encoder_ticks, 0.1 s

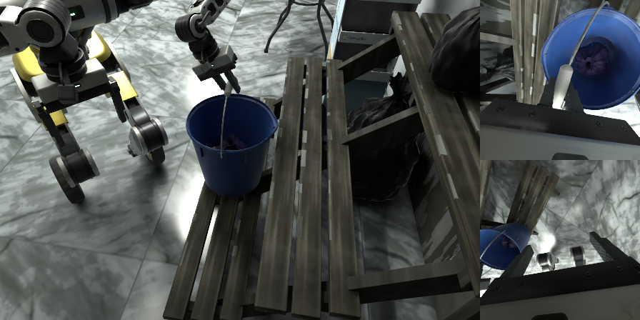R joints 108 21 -89 83 -74 99 -116, 463 -62 512, 0 0 -100, 0 -100 0, 110. L joints 116 70 -124 136 65 -91 22, 362 336 377, 27 39 -88, -62 -63 -47, 20. Torso joints 40. Camera 1031 -109 942, -56 39 -73, 58 82 0
3276,2283,1030,2997,1206,3170,730,110,3367,2845,634,3590,2782,1011,2297,20,40

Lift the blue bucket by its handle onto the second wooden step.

3276,2283,1030,2998,1206,3170,730,110,3374,2846,640,3592,2791,1004,2294,0,40
